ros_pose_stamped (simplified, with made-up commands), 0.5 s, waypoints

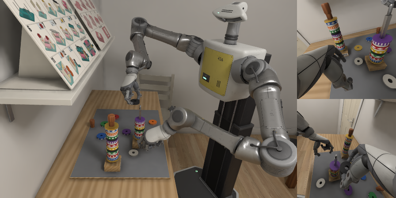R 555 -54 1098, -23 26 -94, 83 55 -5, 28, tips 15 19 123, 17 78 123, 7 49 68, -11 47 60. L 550 140 965, -9 -33 -94, -99 13 4, 39, tips 13 -13 128, 16 -89 129, 7 -47 80, -11 -43 71. Base. Camera 882 816 1569, -38 -82 -44, -92 40 5
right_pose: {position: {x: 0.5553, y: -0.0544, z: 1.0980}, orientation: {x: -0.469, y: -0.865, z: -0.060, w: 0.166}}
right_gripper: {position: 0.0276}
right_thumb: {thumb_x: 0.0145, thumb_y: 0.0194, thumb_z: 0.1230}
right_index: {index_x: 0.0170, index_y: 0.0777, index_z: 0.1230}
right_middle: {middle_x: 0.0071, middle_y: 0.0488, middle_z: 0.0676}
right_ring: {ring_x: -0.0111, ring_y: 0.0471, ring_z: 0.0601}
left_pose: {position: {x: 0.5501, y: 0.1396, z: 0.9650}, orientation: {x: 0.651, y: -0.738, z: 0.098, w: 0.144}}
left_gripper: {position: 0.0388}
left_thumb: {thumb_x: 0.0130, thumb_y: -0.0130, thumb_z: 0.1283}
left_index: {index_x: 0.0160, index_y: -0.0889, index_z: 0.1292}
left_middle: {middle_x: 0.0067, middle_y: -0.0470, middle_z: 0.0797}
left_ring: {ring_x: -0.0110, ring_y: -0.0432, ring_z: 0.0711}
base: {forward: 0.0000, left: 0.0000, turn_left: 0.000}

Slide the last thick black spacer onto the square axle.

right_pose: {position: {x: 0.5715, y: -0.0268, z: 1.1228}, orientation: {x: -0.479, y: -0.860, z: -0.063, w: 0.162}}
right_gripper: {position: 0.0126}
right_thumb: {thumb_x: 0.0146, thumb_y: 0.0286, thumb_z: 0.1217}
right_index: {index_x: 0.0183, index_y: 0.0689, index_z: 0.1205}
right_middle: {middle_x: 0.0072, middle_y: 0.0481, middle_z: 0.0682}
right_ring: {ring_x: -0.0110, ring_y: 0.0466, ring_z: 0.0604}
left_pose: {position: {x: 0.5501, y: 0.1399, z: 0.9651}, orientation: {x: 0.651, y: -0.739, z: 0.098, w: 0.144}}
left_gripper: {position: 0.0390}
left_thumb: {thumb_x: 0.0127, thumb_y: -0.0127, thumb_z: 0.1284}
left_middle: {middle_x: 0.0067, middle_y: -0.0471, middle_z: 0.0798}
left_ring: {ring_x: -0.0110, ring_y: -0.0432, ring_z: 0.0712}
base: {forward: 0.0001, left: 0.0000, turn_left: 0.000}
